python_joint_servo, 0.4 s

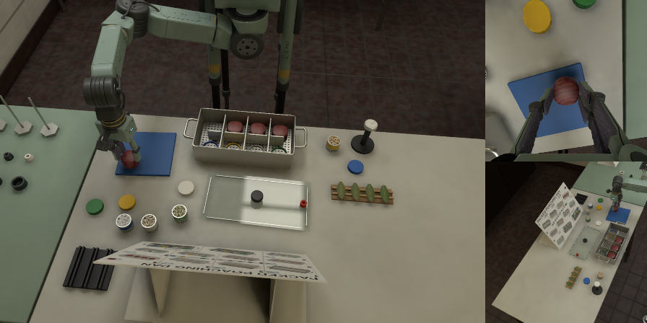R joints 81 106 -83 91 -73 96 23, 668 -296 55, 0 0 -100, -20 -98 0, 44. Torso joints 609. Base. Camera 1271 94 933, -57 -6 -82, -10 99 0
arm.servo_j([1.421, 1.858, -1.457, 1.591, -1.278, 1.677, 0.406])
arm.gripper.move(0.044)
torso.move(0.609)
base.move(0.000, 0.000, 0.000)

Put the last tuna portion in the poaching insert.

arm.servo_j([1.429, 1.922, -1.410, 1.583, -1.212, 1.719, 0.520])
arm.gripper.move(0.043)
